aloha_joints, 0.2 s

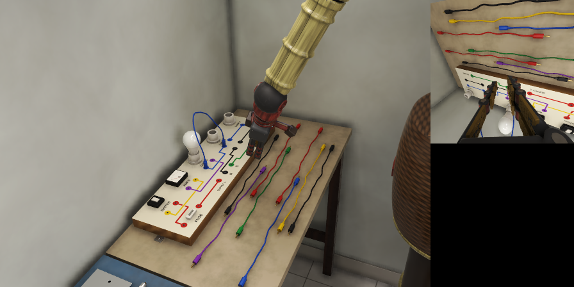R joints -15 8 78 67 -65 29 68, 594 27 141, 33 -36 -87, -2 92 -39, 25. Torso joints 403. Base. Camera 145 1004 878, 43 -71 -55, -88 -46 -9
[-0.261, 0.134, 1.360, 1.165, -1.137, 0.499, 1.195, 0.19, 0.403, 0.000, 0.000, 0.000]

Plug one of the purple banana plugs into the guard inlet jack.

[-0.203, 0.176, 1.303, 1.150, -0.895, 0.492, 1.305, 0.19, 0.403, 0.000, 0.000, 0.000]
